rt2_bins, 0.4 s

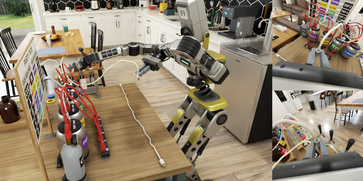R 757 -405 1009, 72 -57 -41, -62 -78 0, 16. L 424 66 1093, 87 26 -43, 28 -96 0, 16. Base. Camera 789 1084 1535, -29 -85 -45, -94 33 -2

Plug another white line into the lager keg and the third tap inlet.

0 129 128 121 129 130 128 255 128 128 128 128 128 128 255 128 128 128
